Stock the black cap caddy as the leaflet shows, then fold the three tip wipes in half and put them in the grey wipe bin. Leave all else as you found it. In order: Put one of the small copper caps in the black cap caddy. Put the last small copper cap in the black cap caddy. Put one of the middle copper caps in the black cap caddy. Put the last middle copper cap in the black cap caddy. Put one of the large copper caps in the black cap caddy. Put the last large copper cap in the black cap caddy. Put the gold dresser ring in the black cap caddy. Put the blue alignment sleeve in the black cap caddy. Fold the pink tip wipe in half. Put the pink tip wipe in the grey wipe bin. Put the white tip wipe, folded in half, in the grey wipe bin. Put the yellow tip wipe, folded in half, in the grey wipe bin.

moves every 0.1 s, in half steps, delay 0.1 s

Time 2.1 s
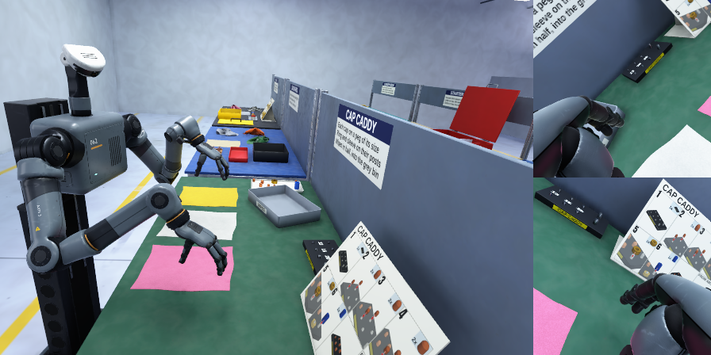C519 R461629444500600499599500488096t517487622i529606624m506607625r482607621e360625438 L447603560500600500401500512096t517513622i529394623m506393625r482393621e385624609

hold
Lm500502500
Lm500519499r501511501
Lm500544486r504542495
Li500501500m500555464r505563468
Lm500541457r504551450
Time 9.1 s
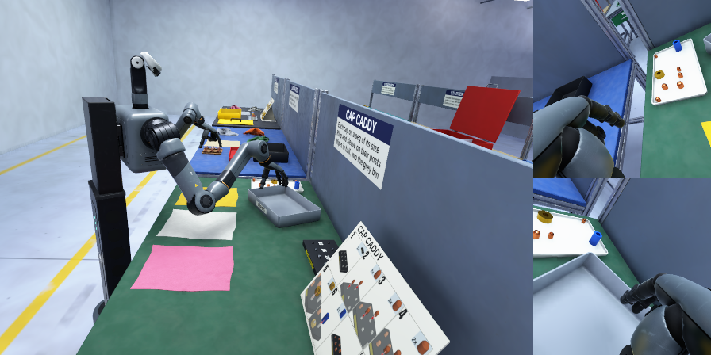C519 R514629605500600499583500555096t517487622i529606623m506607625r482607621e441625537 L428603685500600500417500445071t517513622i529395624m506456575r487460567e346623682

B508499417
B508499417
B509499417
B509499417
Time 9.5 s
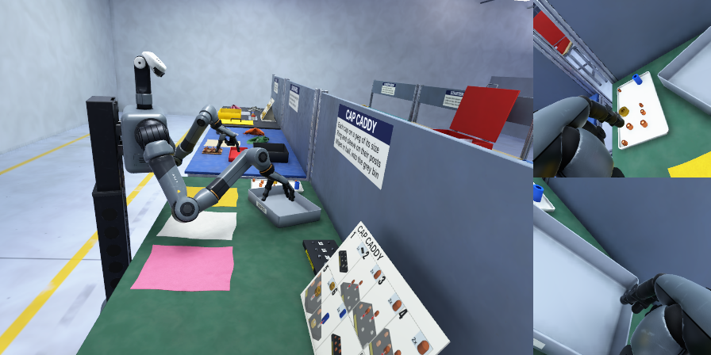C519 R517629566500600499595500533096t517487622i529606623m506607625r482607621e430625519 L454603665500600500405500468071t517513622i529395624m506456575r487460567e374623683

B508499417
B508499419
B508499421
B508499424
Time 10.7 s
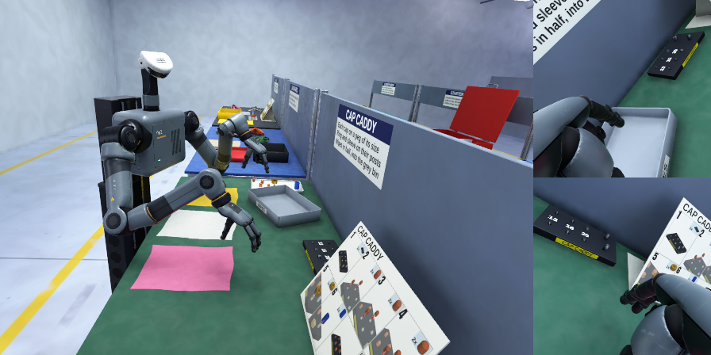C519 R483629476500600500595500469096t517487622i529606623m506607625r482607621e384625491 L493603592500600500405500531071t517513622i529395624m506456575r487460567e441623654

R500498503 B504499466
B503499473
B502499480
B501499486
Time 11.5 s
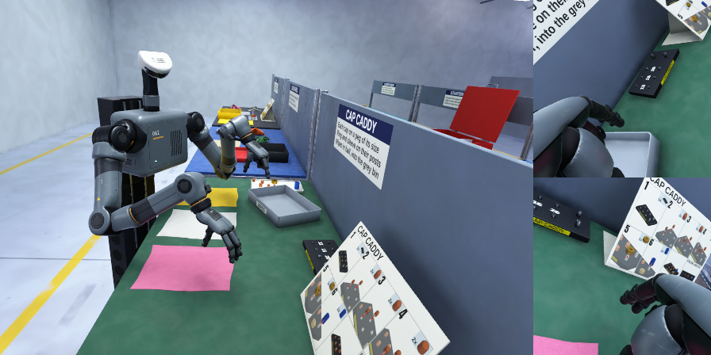C519 R471629463500600499591500458096t517487622i529606623m506607625r482607621e373625489 L494603578500600500409500542071t517513622i529395624m506456575r487460567e451624643

hold
hold
L506502506t500495502i499510502 B500500500
L516504513500498500500t500489502i498516502
L527508524500496500500i499515501
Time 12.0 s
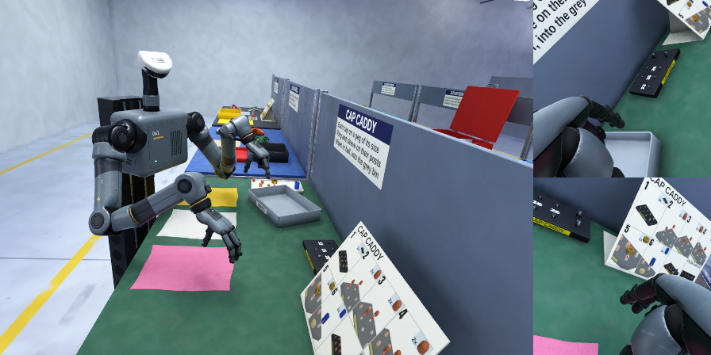C519 R471629463500600499591500458096t517487622i529606623m506607625r482607621e373625489 L495604579500600500409500542066t517510623i528401625m506456575r487460567e451624644

L538514535500494500500t500490500i499511499
L548516545500494500500t500489500i499510500
L554518551500492500500t500490500i499512500
L552518555500492500500t500488500i499512500
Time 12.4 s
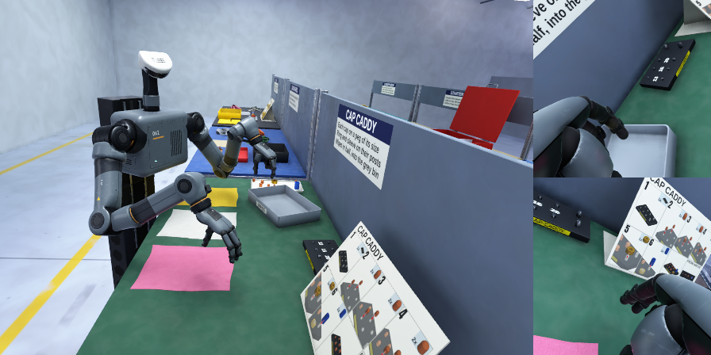C519 R471629463500600499591500458096t517487622i529606623m506607625r482607621e373625489 L504607587500600500408500538043t517496624i527417625m506456575r487460567e448624648

L548518559501492499500t500490500i499512500
L543518562501492499500t500491500i500505500
L537516565501490499500t500492500i500505500
L527516569500490500500t500492500i500503500
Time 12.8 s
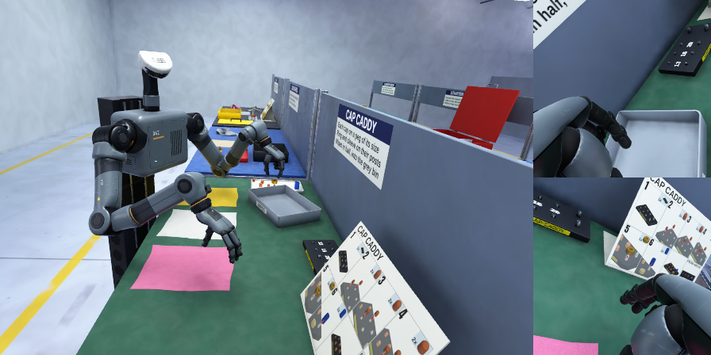C519 R471629463500600499591500458096t517487622i529606623m506607625r482607621e373625489 L515611600500600500405500532025t517484624i526429625m506456575r487460567e445624653

L519518575500490500500t500501500
L512516576501490499500t500493499i499510498m500500499r500500499
L509514576501490499500t500498500i500501500m500501500r500500499
L506514576500490500500t500495500m500500501r500501500
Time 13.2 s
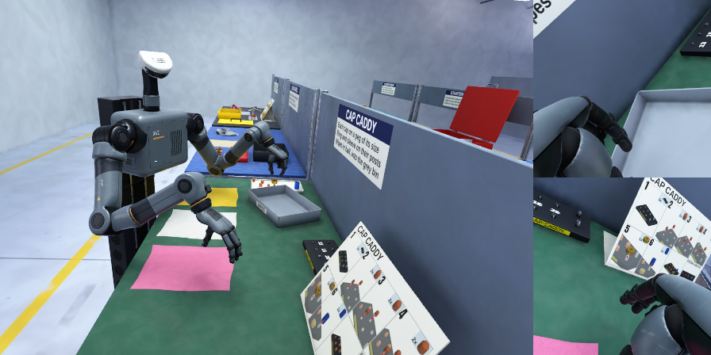C519 R471629463500600499591500458096t517487622i529606623m506607625r482607621e373625489 L519615617500600500403500525016t517478624i525437624m506456574r487460567e438624659

L504514578500488500500t500495499i500502499m500500499r500500499
L504512578501488499500t500498500i500498500m500499500r500500501
L503512576501490499500
L503512576500490500500m500500501r500500501
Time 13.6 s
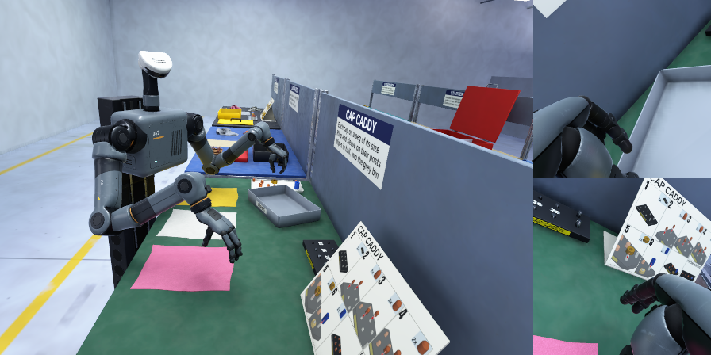C519 R471629463500600499591500458096t517487622i529606623m506607625r482607621e373625489 L520618634500600500401500517012t517474623i525435624m506456574r487460566e431625663

L502510578500490500500
L500510576500490500500
L500510576500490500500
L499512578503490500500
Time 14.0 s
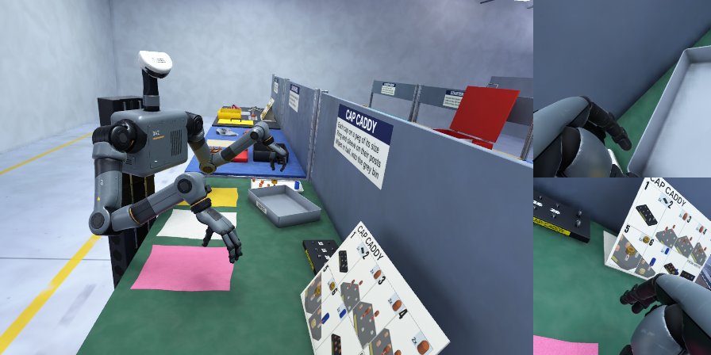C519 R471629463500600499591500458096t517487622i529606623m506607625r482607621e373625489 L520620651500600499400500509014t517475624i525433625m506456575r487460567e425625666

L496510578503492500500
L490510578500492500500
L486510576500492500500
L483508576500492500500
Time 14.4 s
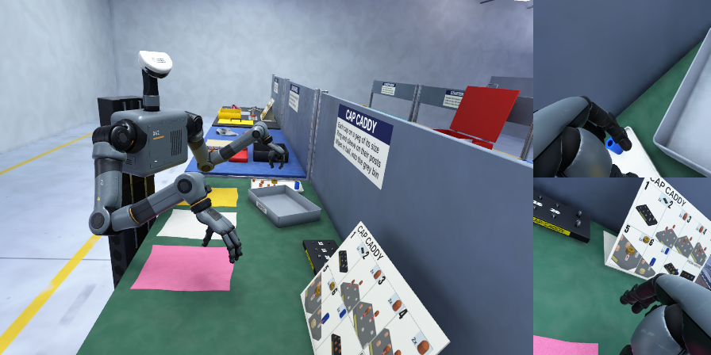C519 R471629463500600499591500458096t517487622i529606623m506607625r482607621e373625489 L518623669500600500400500503014t517475624i525433625m506456575r487460567e421624669

L482508575500494500500
L478508574500494500500
L476508572501492499500
L476506567503492500500
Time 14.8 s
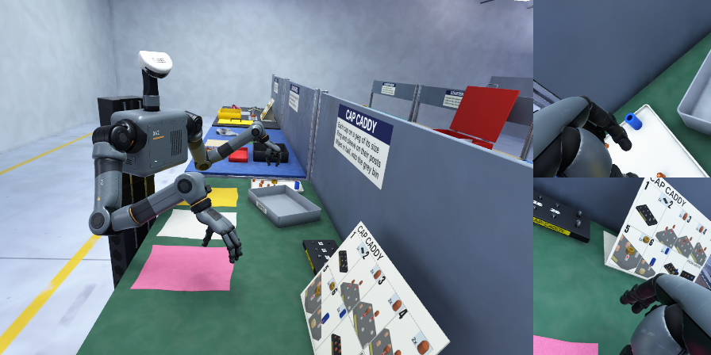C519 R471629463500600499591500458096t517487622i529606623m506607625r482607621e373625489 L514624685500600499400500498014t517475624i525433625m506456575r487460567e416623671

L480504557501494501500
L486504540500496500500
L492502523
L496500510
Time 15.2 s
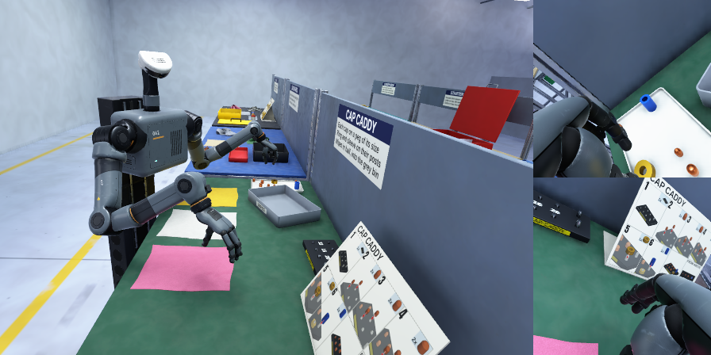C519 R471629463500600499591500458096t517487622i529606623m506607625r482607621e373625489 L510626696500600500400500494014t517475624i525433625m506456575r487460567e413622673

hold
hold
L507502501500498500500t500496500i500502500
L514504503t500496499m500500499r500500499
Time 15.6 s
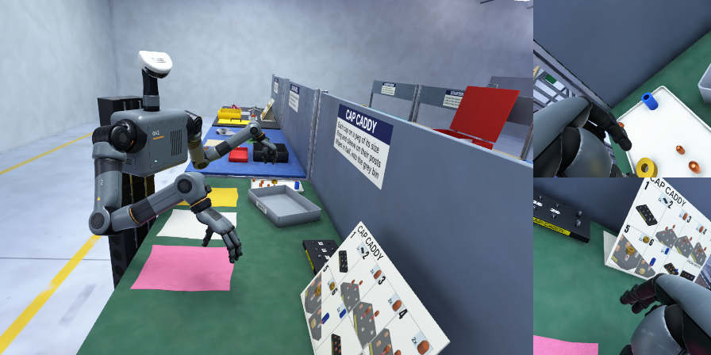C519 R471629463500600499591500458096t517487622i529606623m506607625r482607621e373625489 L510626697500600500400500493014t517475624i525433625m506456575r487460567e412622673

L527506507500496500500t500489497i499510497m500500497r500500498
L538510510500494500500t500499500i500501500m500500499r500500499
L548516511500494500500t501494499i500505499m500500499r500500499
L554518514501492499500t501490497i499509497m500500497r500500497
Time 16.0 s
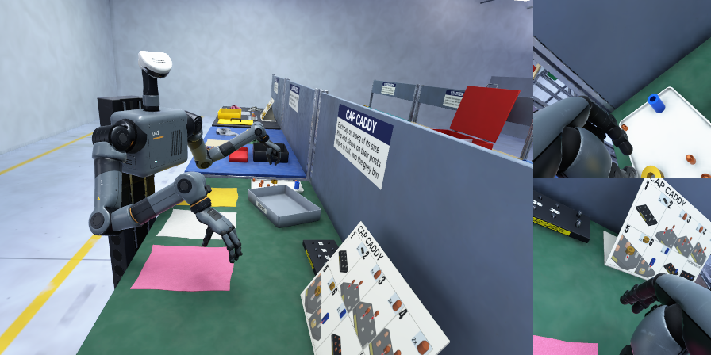C519 R471629463500600499591500458096t517487622i529606623m506607625r482607621e373625489 L517628699500600499401500490005t517468623i525438624m506456573r487460566e417621674

L555518515503492500500t500501500i500500501m500500501r500500501
L554520514500492500500t499507502i500494502
L554522514500492500500m500500503
L554524514501492499500
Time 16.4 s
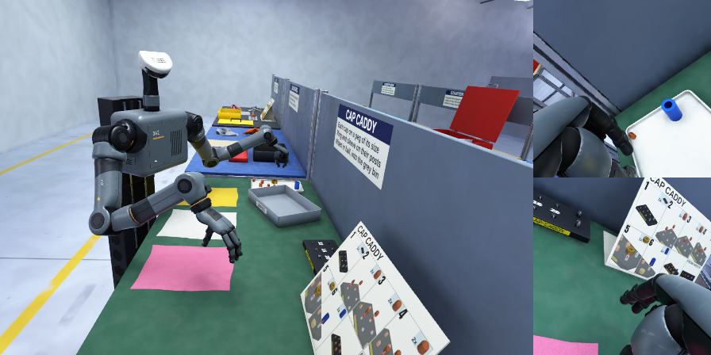C519 R471629463500600499591500458096t517487622i529606623m506607625r482607621e373625489 L529632702499600499401499484005t517469623i525438625m506456574r487460566e426619674

L554524514501492499500
L552526515501492499500
L551528514501492499500
L548530514501492499500
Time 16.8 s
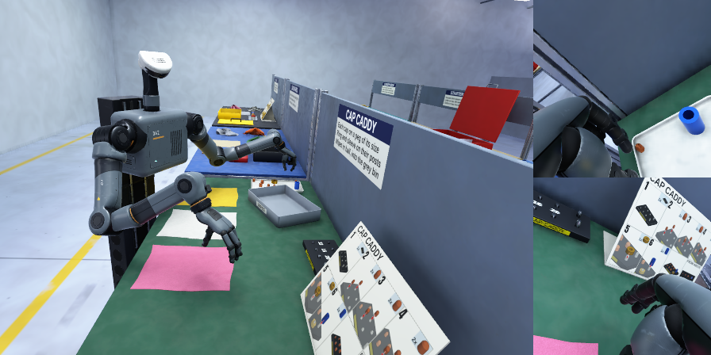C519 R471629463500600499591500458096t517487622i529606623m506607625r482607621e373625489 L541638705499600500402499478009t517471624i525436625m506456575r487460567e436616673

L544528513501492499500
L537524511501494499500
L525518506501496499500
L514512503
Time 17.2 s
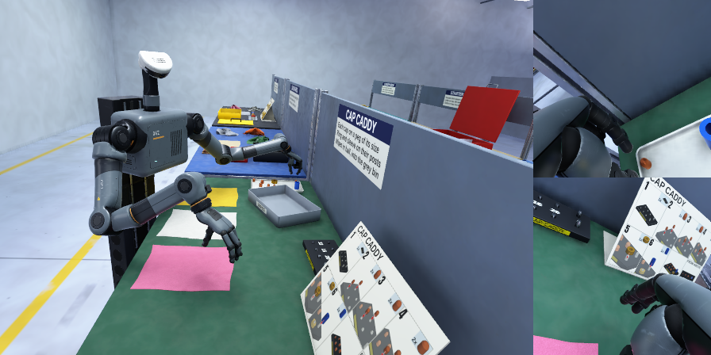C519 R471629463500600499591500458096t517487622i529606623m506607625r482607621e373625489 L550644708499600500404499473009t517471624i525436625m506456575r487460567e444613672

L506504503
L501500501
hold
hold
L500502500499498499500t501497499i500502499
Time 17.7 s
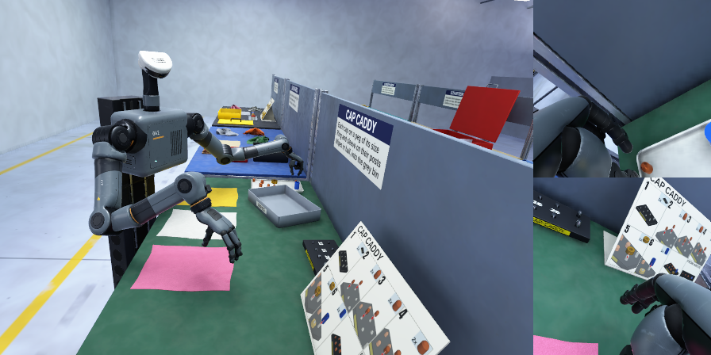C519 R471629463500600499591500458096t517487622i529606623m506607625r482607621e373625489 L551645708499600500404500473009t517471624i525436625m506456575r487460567e446612671

L501506499t501493498i500506498m500500498r500500498
L501512499t500498500i500501500m500501500r500500501
L501516499t500495499i500504499m500500499r500500499
L503522500t500492498i499508498m500500497r500500497
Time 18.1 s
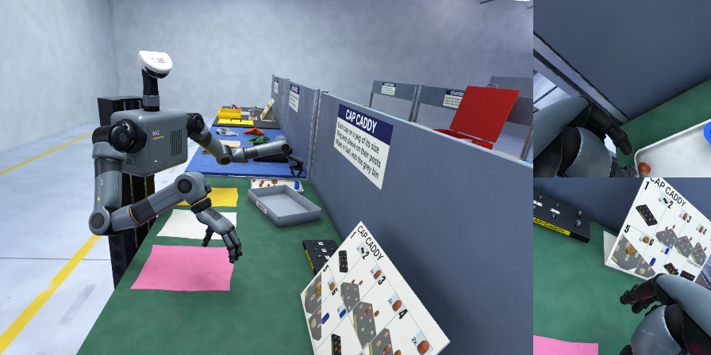C519 R471629463500600499591500458096t517487622i529606623m506607625r482607621e373625489 L551647708500600500404500472003t517467623i525439624m506457574r487460566e446612671

L503524500500498500500t501489497i499510497m500500497r500500497
L501522499t500506502i501495502m500500502r500500502
L501518499
L501512499t499509502
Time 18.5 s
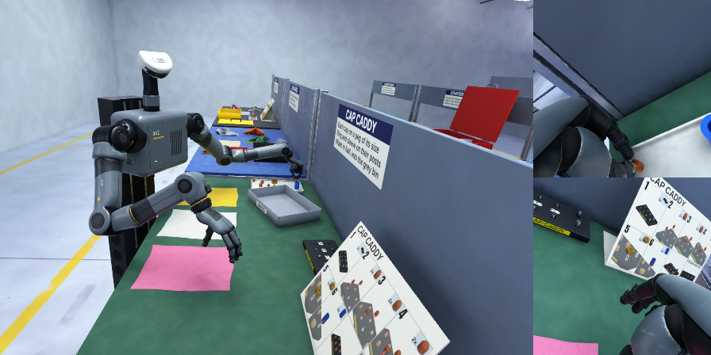C519 R471629463500600499591500458096t517487622i529606623m506607625r482607621e373625489 L552652708500600500404500471000t517464622i524442624m506457573r487460565e446613669

L501508499501498499500
hold
L500500500500500500500
hold
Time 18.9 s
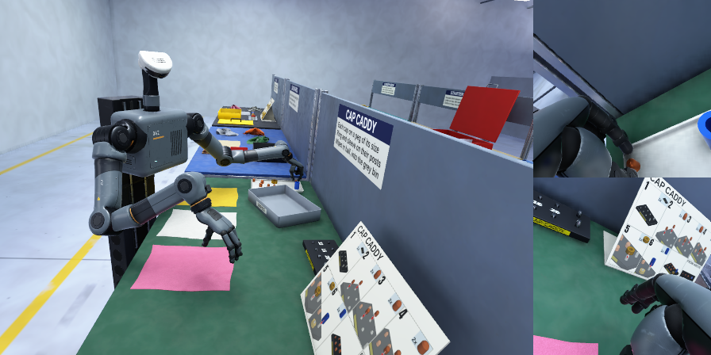C519 R471629463500600499591500458096t517487622i529606623m506607625r482607621e373625489 L552653708500600500404501470006t517470623i525437625m506456575r487460567e446614669

hold
L499500501
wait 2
L500502500
L500504500
L500508500
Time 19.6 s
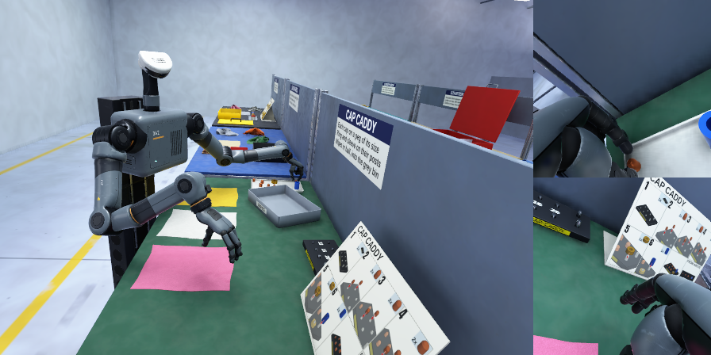C519 R471629463500600499591500458096t517487622i529606623m506607625r482607621e373625489 L552653708500600500404500471006t517470623i525437625m506456575r487460567e446613669

L499512501
L499510501
hold
L500502500
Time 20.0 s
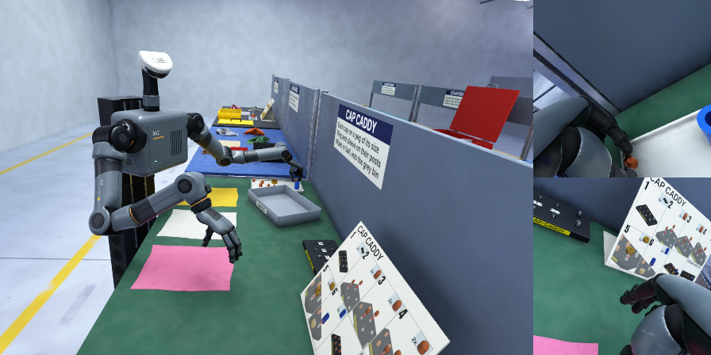C519 R471629463500600499591500458096t517487622i529606623m506607625r482607621e373625489 L552655708500600500404500471006t517470623i525438625m506456575r487460567e446614669

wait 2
L500500500
Lt500498500i500503500
Lt500496500i499505500
Lt500496500
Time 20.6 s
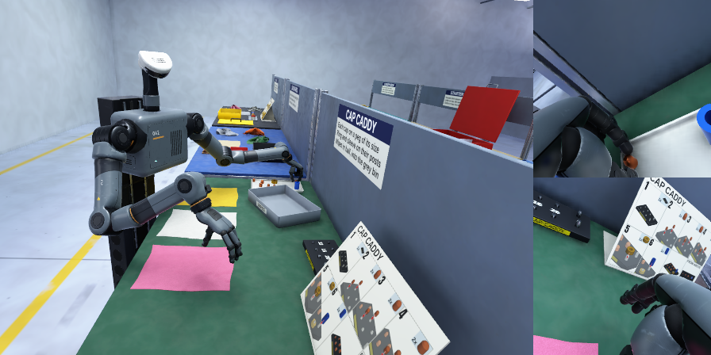C519 R471629463500600499591500458096t517487622i529606623m506607625r482607621e373625489 L552656708500600500404500471006t517469623i525438625m506456575r487460567e446614669

Lt500496500i499505500
Lt501497499i500504498
Lt501490496i499511495m500500497r500500497
Lt502483494i498517492
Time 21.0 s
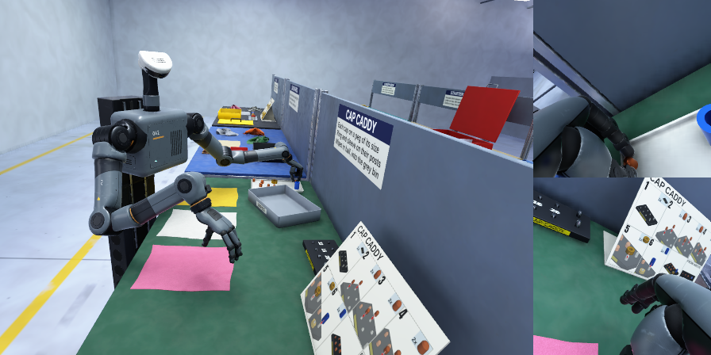C519 R471629463500600499591500458096t517487622i529606623m506607625r482607621e373625489 L552655708500600500404500471001t516467624i524442625m506456575r487460567e446614669

Lt503481493i499517492m500500497r500500497
Lm500500497r500500497
Lt504488497i499511496m500500497r500500497
Lt504493498i499505498m500500497r500500497
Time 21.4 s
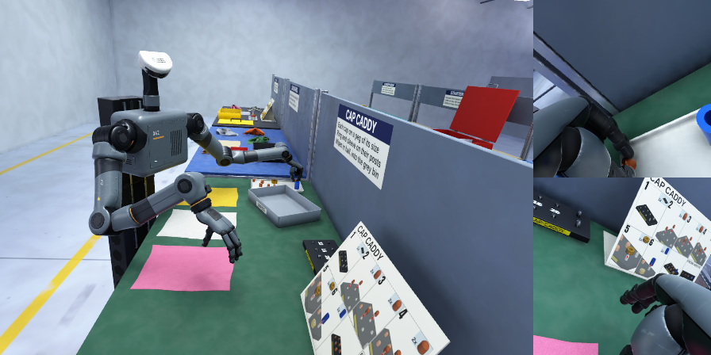C519 R471629463500600499591500458096t517487622i529606623m506607625r482607621e373625489 L552656708500600500404500471000t515465623i524444624m506456571r487460563e446614669

Lm500500497r500500497
Lm500500497
Lt503493498i499507497m500500497r500499497
hold
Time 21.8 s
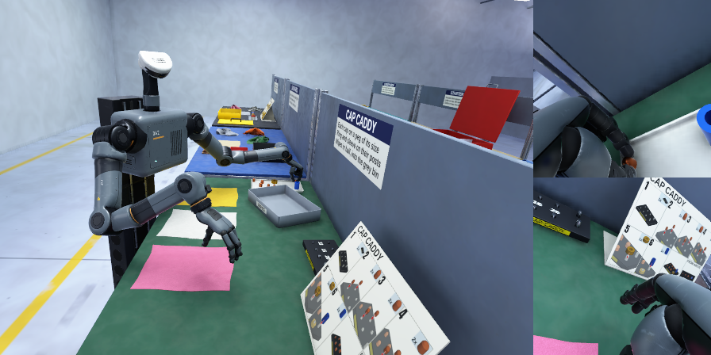C519 R471629463500600499591500458096t517487622i529606623m506607625r482607621e373625489 L552656708500600500404500471000t516466623i524443624m506456567r487460559e446614669

L500498500m500500497
L500492500i499507498m500499498r500499499
L500482500
L499466499
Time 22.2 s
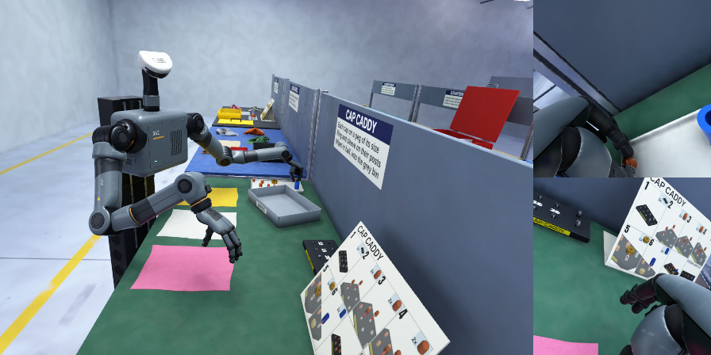C519 R471629463500600499591500458096t517487622i529606623m506607625r482607621e373625489 L552655708500600500404500471000t516466623i524443624m506456564r487459557e446614669

L497452497
L496442490
L493438482
L489442469499502501500
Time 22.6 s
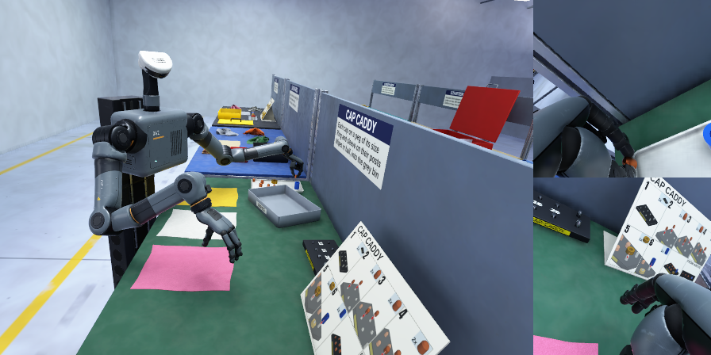C519 R471629463500600499591500458096t517487622i529606623m506607625r482607621e373625489 L552645707501600500404501471000t516466623i524443625m506455564r487458557e446613670

L487452456t502491498i499510497r500499500
L487464445t502489497i499512496
L486474438500502500500t503487496i499513495
L487480434500504500500t504485495i499514494
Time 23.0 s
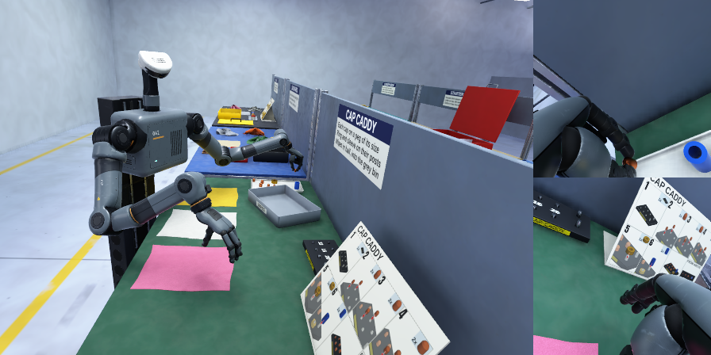C519 R471629463500600499591500458096t517487622i529606623m506607625r482607621e373625489 L549634698500600500404500471000t516466623i524444625m506455564r486457557e444614670

L488482432t504483494i499516493
L490486434499502501500t504482493i499516492
L490488434t504481493i498517492
L488490432499502501500
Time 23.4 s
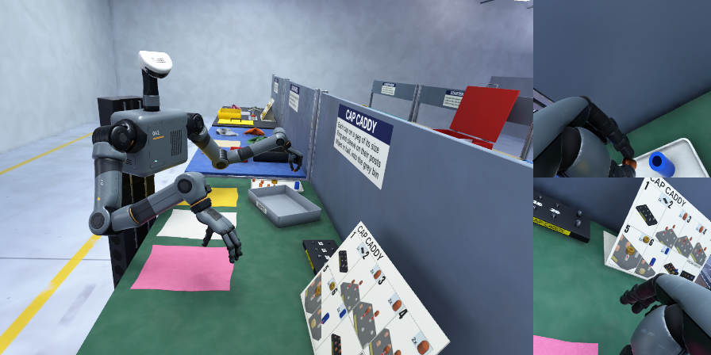C519 R471629463500600499591500458096t517487622i529606623m506607625r482607621e373625489 L546630684501600500404501473000t515465623i524444624m506455564r486457557e441618667

L490490431
L491492432499502501500
L494492432499504501500
L496492431
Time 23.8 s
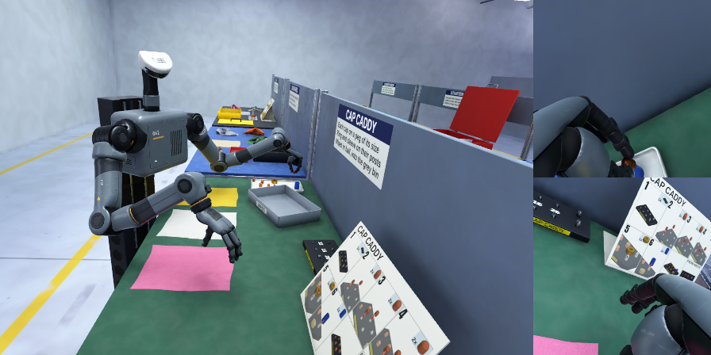C519 R471629463500600499591500458096t517487622i529606623m506607625r482607621e373625489 L544628669500600500403500474000t514465623i524444624m506455564r486457557e441621662

L497494429500502500500t507484495i499515494
L498494431500502500500t507486496i499513495
L501494431500504500500t507484495i499516494
L504496431t506482494i499518492
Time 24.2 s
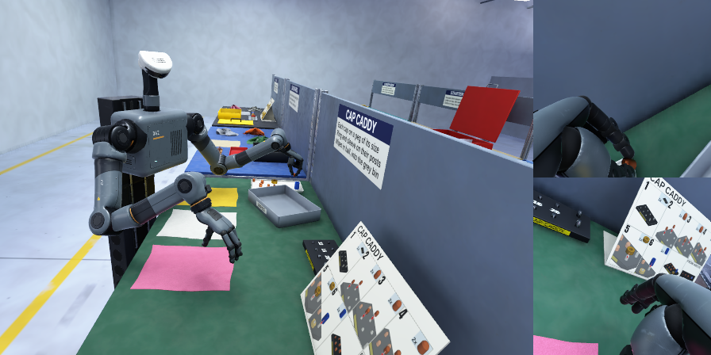C519 R471629463500600499591500458096t517487622i529606623m506607625r482607621e373625489 L543627653500600500403500476000t516465623i524444625m506455564r486457557e442623658

L504498434499502501500t504487496i499513495r500500499
L504496439499504501500t504492498i499507497
L504498448
L503500463
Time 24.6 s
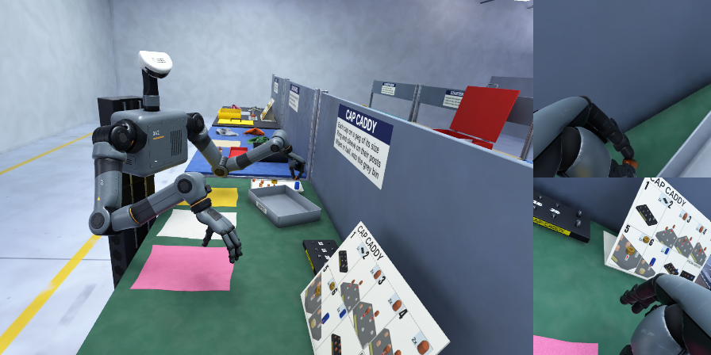C519 R471629463500600499591500458096t517487622i529606623m506607625r482607621e373625489 L544626638500600500402500479000t516466623i524444625m506455564r486457556e446624652

L501500479
L501498490t502491497
hold
hold
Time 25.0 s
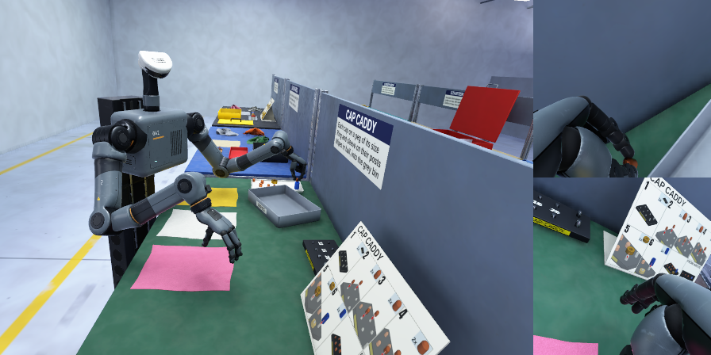C519 R471629463500600499591500458096t517487622i529606623m506607625r482607621e373625489 L545625633500600500402499479000t518466623i524443625m506455564r486457556e447624650

hold
B496500500
B485500500
B470500500
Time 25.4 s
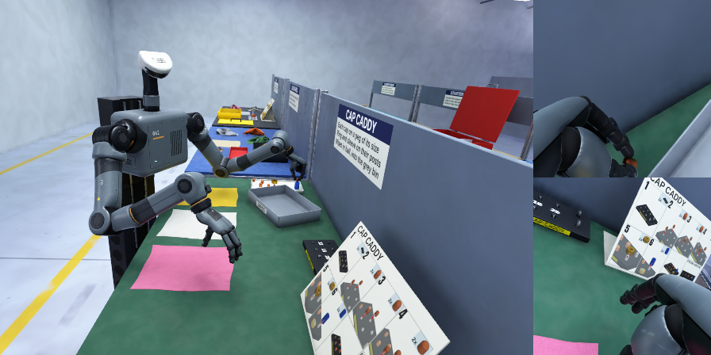C519 R471629463499600500591500458096t517487622i529606623m506607625r482607621e373625489 L545626633499600499402499479000t517466623i524443625m506455564r486457556e447624650

B457500500
B449500499
B446500499
B449500499
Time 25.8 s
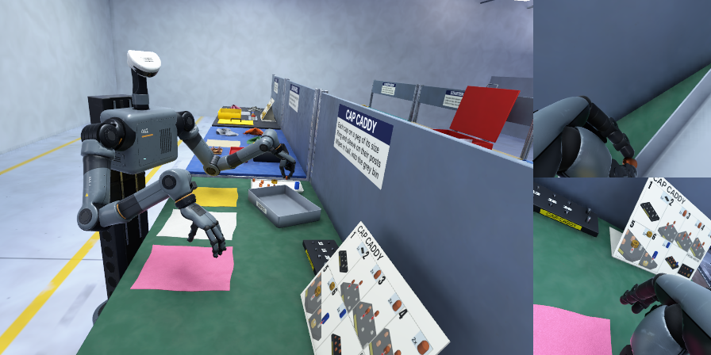C519 R455629471500600499591500458096t517487622i529606623m506607625r482607621e357625496 L529625640499600499402499479000t517466623i524443625m506455564r486457556e431624658

B457500500
B469500500
B484500500
B496500497
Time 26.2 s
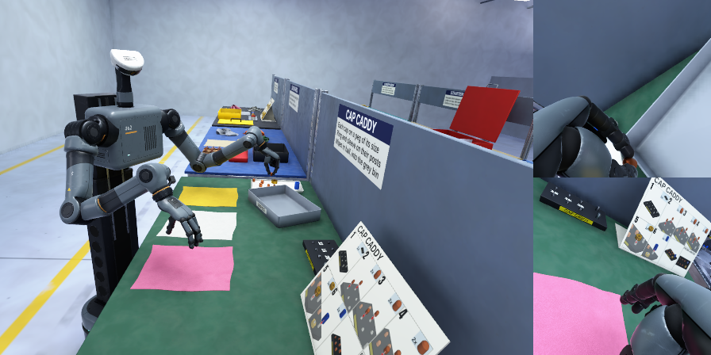C519 R437628479500600499591500458096t517487622i529606623m506607625r482607621e340625504 L511625648500600499402500479000t517466623i524443625m506455564r486457556e414624666

L507506496501500501500 B501500489
B501500479
L499498499 B500500468
R493496499 L496494499t501492498 B500500459
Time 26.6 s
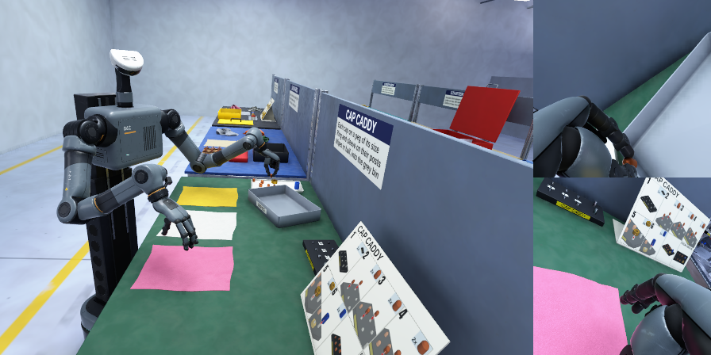C519 R434629476499600499589500455096t517487622i529606623m506607625r482607621e336625505 L513626643499600500402499482000t517466623i524443625m506455564r486457556e415624664

L497498497 B500500450
R499502499 L501502496 B500500443
B500500437
R499500499 B500500432
